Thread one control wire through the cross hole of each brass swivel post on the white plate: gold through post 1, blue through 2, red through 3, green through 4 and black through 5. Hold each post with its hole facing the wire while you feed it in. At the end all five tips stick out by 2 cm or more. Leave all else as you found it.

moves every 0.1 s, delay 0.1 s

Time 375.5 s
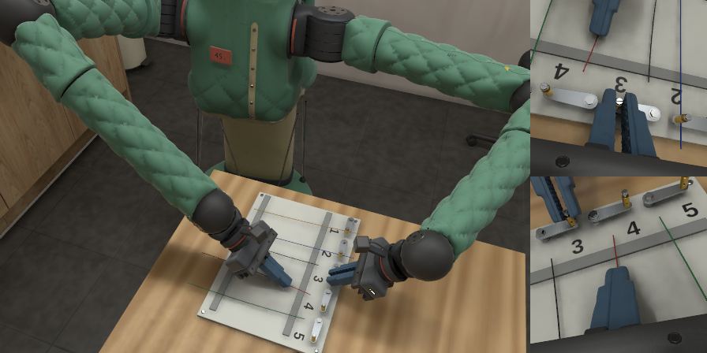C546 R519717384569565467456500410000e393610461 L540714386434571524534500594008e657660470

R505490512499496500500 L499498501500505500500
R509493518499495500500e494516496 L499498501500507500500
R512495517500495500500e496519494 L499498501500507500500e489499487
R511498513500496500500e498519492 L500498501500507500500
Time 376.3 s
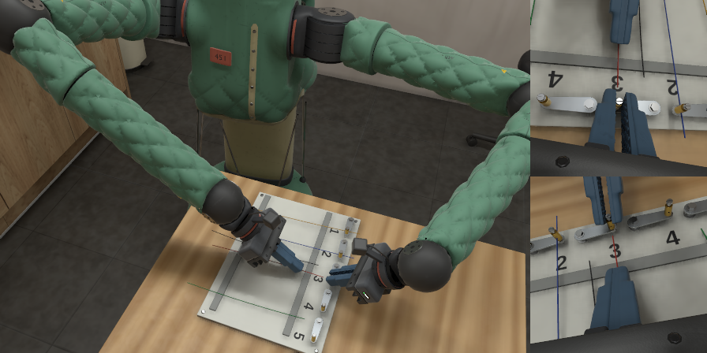C546 R525714391572564474466500406000e391613461 L540714386438571534548500588008e653660466

hold
hold
hold
hold
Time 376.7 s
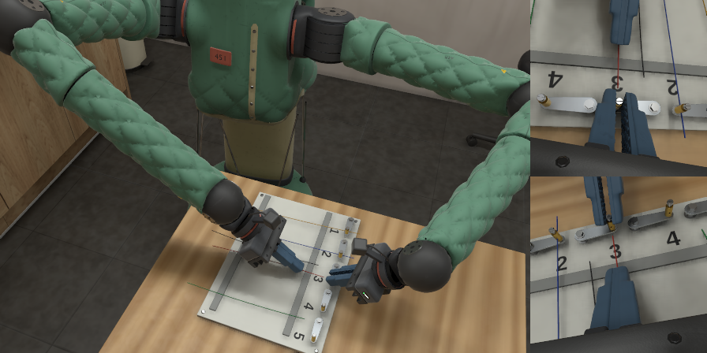C546 R525714391572564474466500406000e390614461 L540714386438571534548500588008e653660465

R502499500
R504499499
R505498499
R504498500
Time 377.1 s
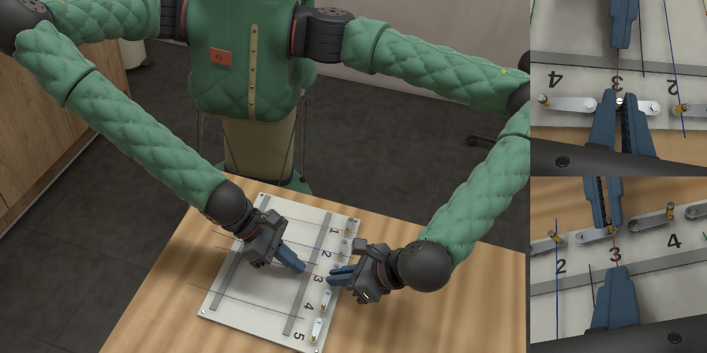C546 R526714391572564474466500406000e391614460 L540714386438571534548500588008e653660465

R503498500
R502498500
R501498501
R501498501
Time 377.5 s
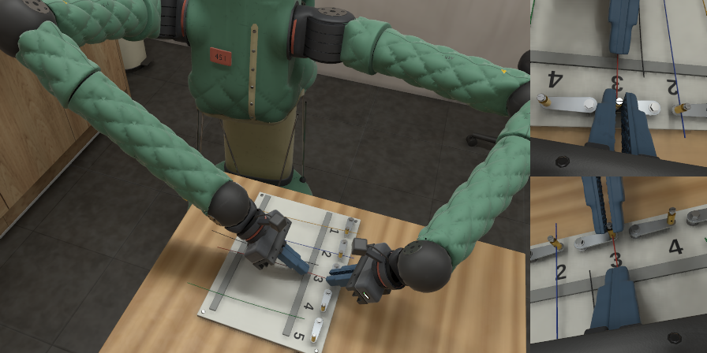C546 R528714390572564474466500406000e393614460 L540714386438571534548500588008e653660465

R502498501
R502498500
hold
hold
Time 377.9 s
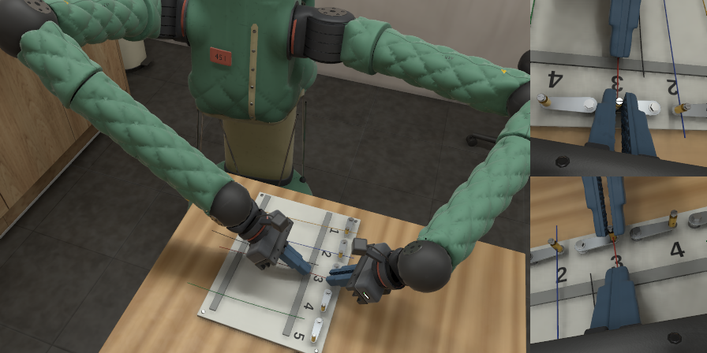C546 R529714390572564474466500406000e394614460 L540714386438571534548500588008e653660465

hold
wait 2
R502499501
R505499499
R509498498
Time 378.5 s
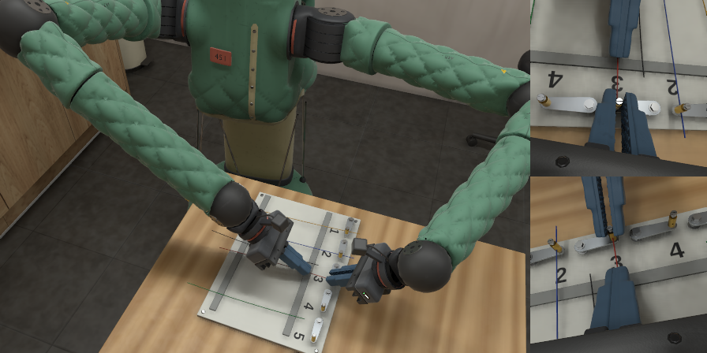C546 R529714390572564474466500406000e394614459 L540714386438571534548500588008e653660465

R511498497
R512498497
R511498498
R508498499
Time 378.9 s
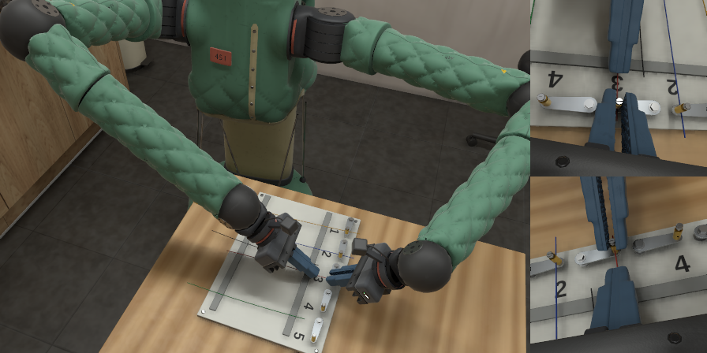C546 R533714388572564474466500406000e398615458 L540714386438571534548500588008e653660465

R505498499
hold
hold
hold
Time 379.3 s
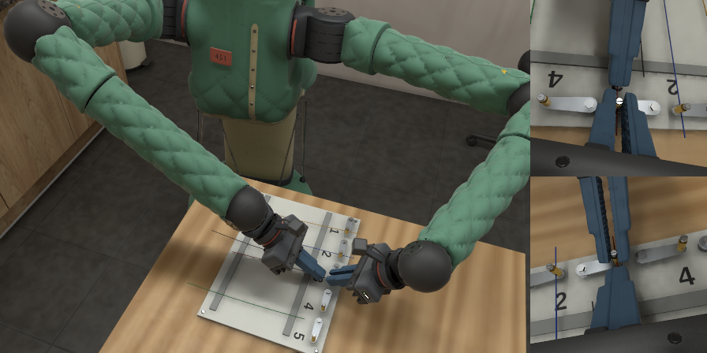C546 R536714387572564474466500406000e401615457 L540714386438571534548500588008e653660465

hold
hold
R500498501500500500514 L499498501500500500510
hold
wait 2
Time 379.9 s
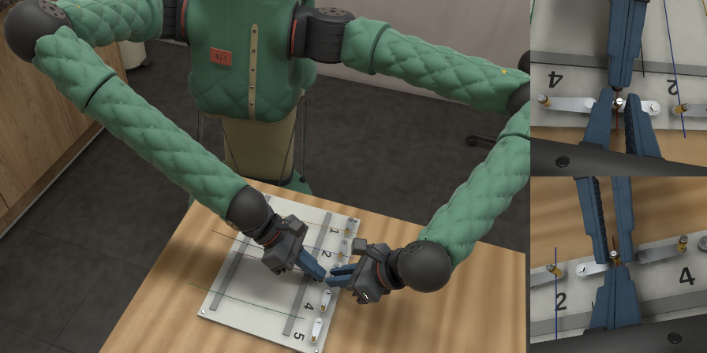C546 R536714387572564474466500406008e401615457 L540714386438571534548500588018e653660465

hold
L500498501
hold
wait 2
R496496503 L501496501500499500500
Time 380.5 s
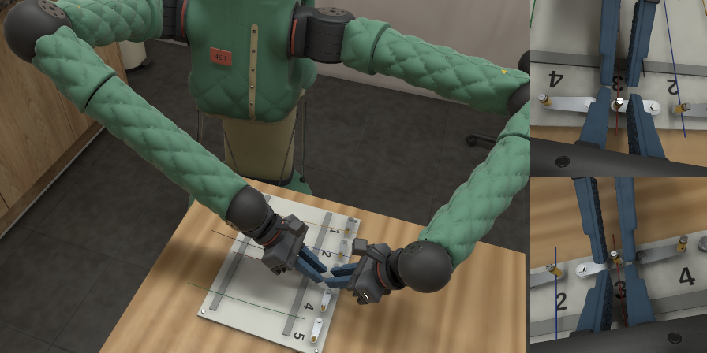C546 R536714387572564474466500406014e401615457 L540714386438571534548500588018e653660465

R492492503 L504493499
R484488500 L508489496500497500500
R478488494500499500500 L509487492500496500500
R472491482 L504490483499495500500
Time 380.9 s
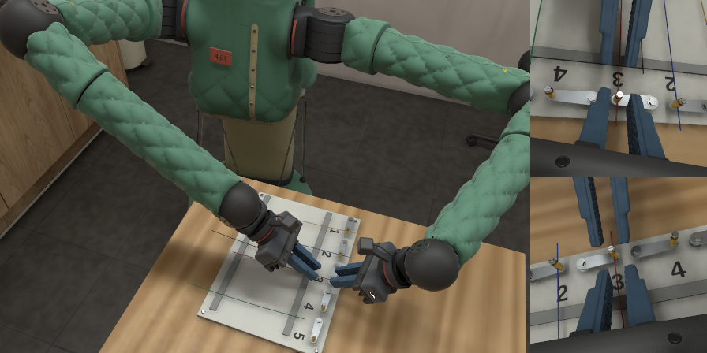C546 R532711387572564474466500406014e397614459 L543711384437570532545500589018e654659466

R469496472 L496494475499495500500
R471499470 L492499474500495499500
R474500473 L492500477500495500500e484499482
R480501480 L493499483500495500500
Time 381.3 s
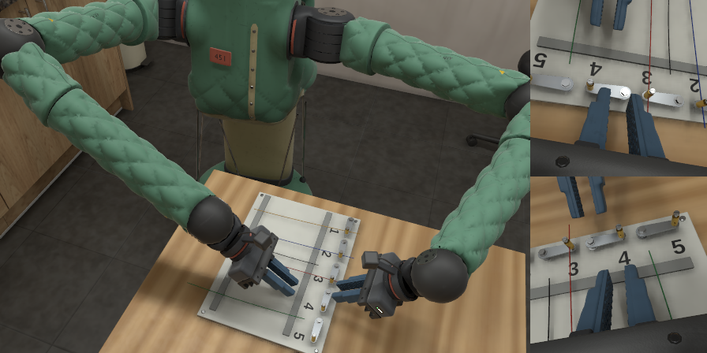C546 R519711376572564475466500406014e384625458 L541710374435571528539500592018e651659463

R484501486 L495498487500496500500
R488501492 L496499492
R492501495 L497499495499499500500
R496501498500499500500 L498499498499499500500
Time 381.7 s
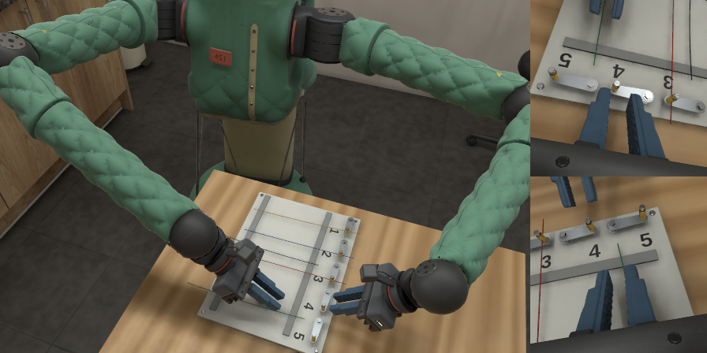C546 R513712370572564474467500406014e379632458 L540710369434571525535500594018e648658460

L499498500
L499498501
hold
hold
hold
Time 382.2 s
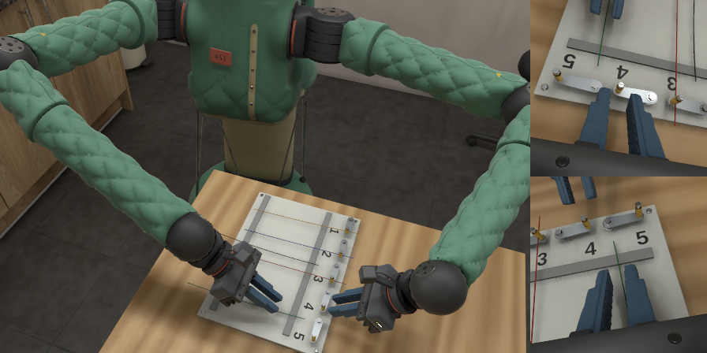C546 R513712369572564475467500405014e378634458 L539710368433571524534500594018e647658459

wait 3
R502500501 L497500502
R503503500499499500500 L494502504
R503506500499498500500 L492503505
R501507500500497500500 L491504504
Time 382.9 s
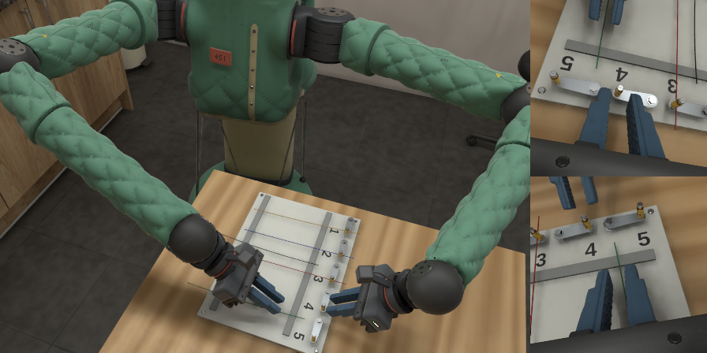C546 R514713369572564476468500405014e379635457 L538711369433571524534500594018e647658459

R500506501 L491503504
R499505501500498500500 L493503504
R500503502 L495501503
R500502501 L497500502
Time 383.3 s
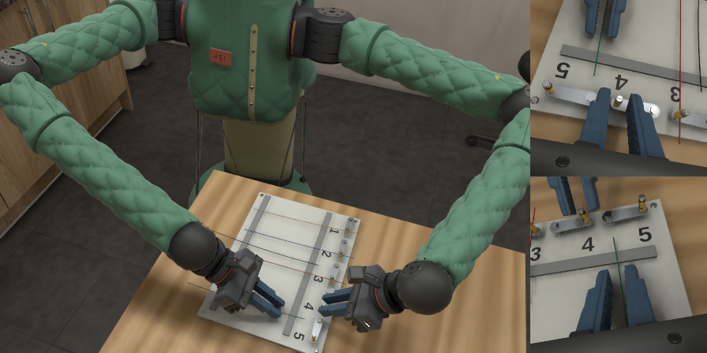C546 R514717369573565478472500404014e379640456 L535713370433571524534500594018e647659458

R500499501
hold
R499499501500500500486 L499499501500500500482
hold
hold
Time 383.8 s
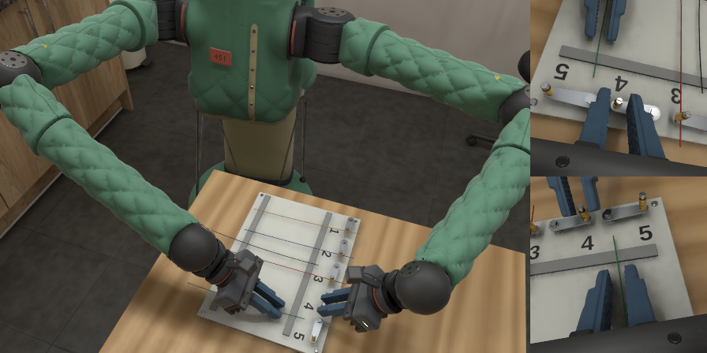C546 R514717369573565478472500404014e379641456 L534714370433571524534500594018e646659458

hold
hold
hold
R500495503 L500498501500499500500
R501491505500501500500e506497498 L500498501500498500500
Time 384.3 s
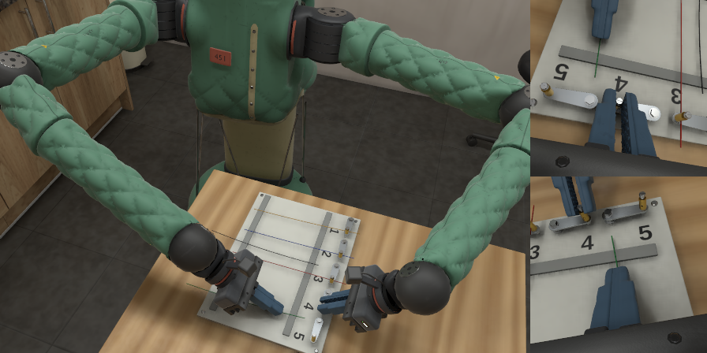C546 R514717369573564478472500404000e379642456 L534714370433571524534500594008e646659458

R504489511499503500500e507487500 L499498501500496500500
R506491516499504500500e509482501 L499498501500495500500
R508495516500503500500e512486499 L500498501500495500500
R509498511500502500500e513492497 L500498501500495500500
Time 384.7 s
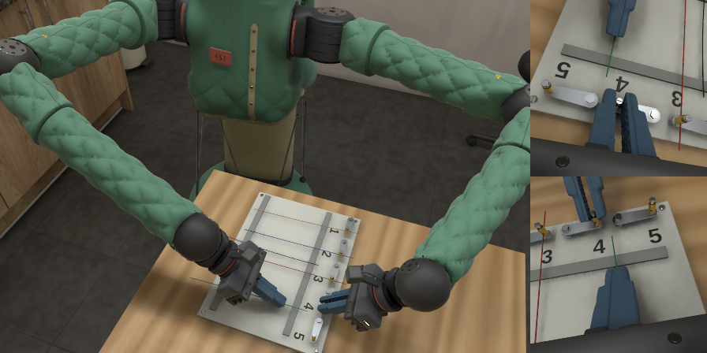C546 R516714373573564476469499405000e380634457 L534714370432571521529500596008e648659459

R508499507500502500500e513499495 L499498501500496500500
R506498504e509505495
R502498502e506508495 L499498501500499500500
hold
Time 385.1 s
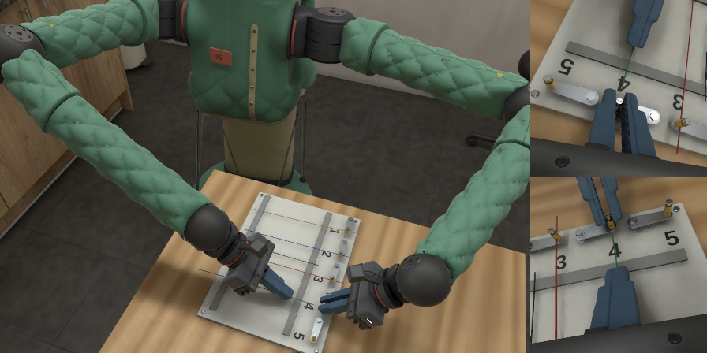C546 R519714376572564474466500406000e384628457 L534714370431571517524500597008e649659461

hold
hold
R502498500
R505498499
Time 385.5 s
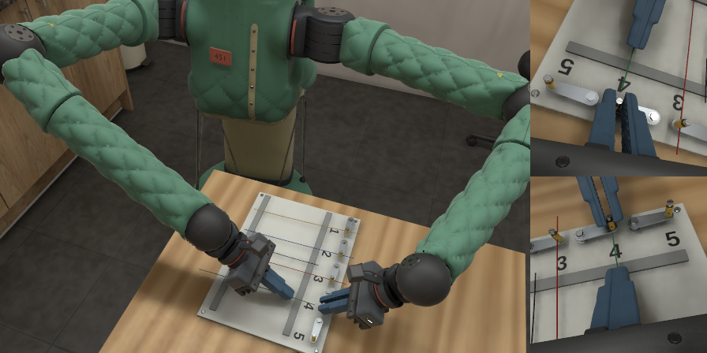C546 R519714376572564474466500406000e384628457 L534714370431571517524500597008e649659461

R506498499
R505498499
R503498500
R502499501
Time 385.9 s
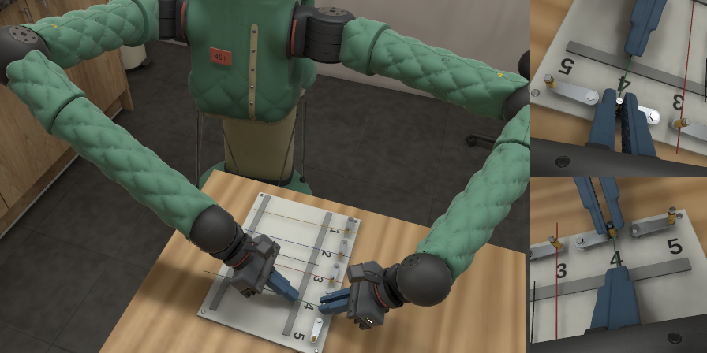C546 R522714375572564474466500406000e386628456 L534714370431571517524500597008e649659461

R502498501
R502498500
hold
R501498501
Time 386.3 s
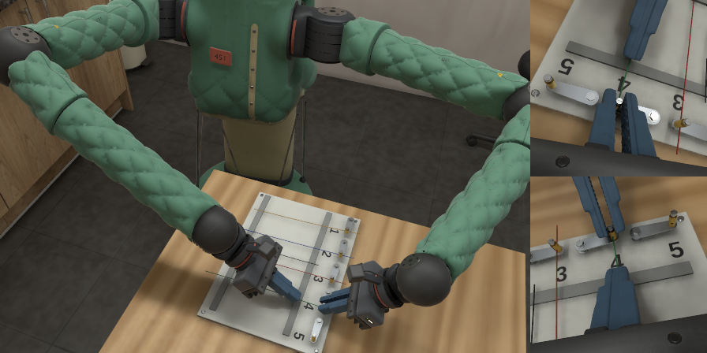C546 R523714374572564474466500406000e387628456 L534714370431571517524500597008e649659461

R501498501
hold
hold
hold
R502498500
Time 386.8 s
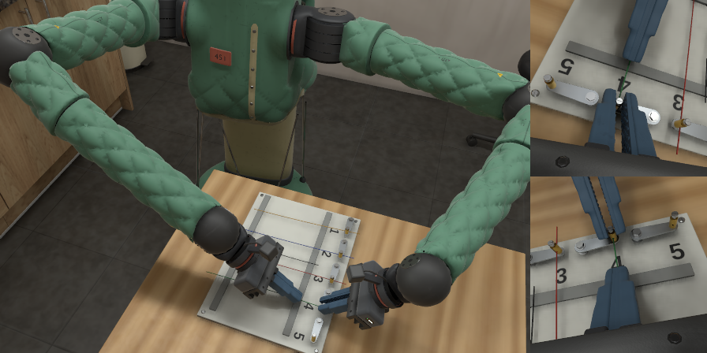C546 R523714374572564474466500406000e388628456 L534714370431571517524500597008e649659461

R505498499
R509498498
R510498497
R511498497
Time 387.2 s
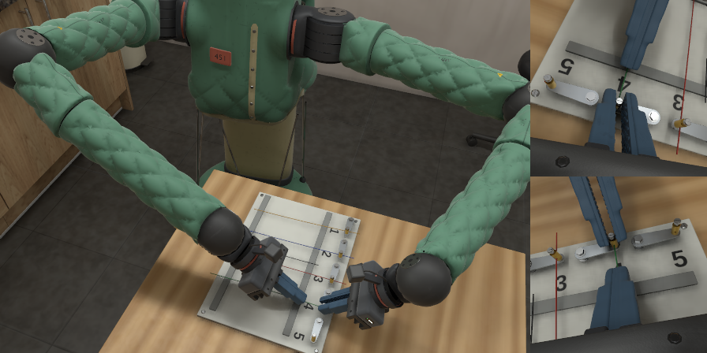C546 R526714373572564474466500406000e390629455 L534714370431571517524500597008e649659461

R511498498
R508498498
R504498499
R502498500
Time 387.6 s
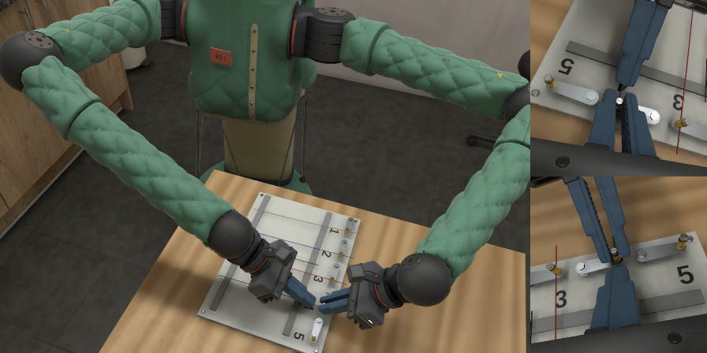C546 R530714372572564474466500406000e394629454 L534714370431571517524500597008e649659461

hold
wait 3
R500498501500500500514 L499498501500500500510
hold
hold
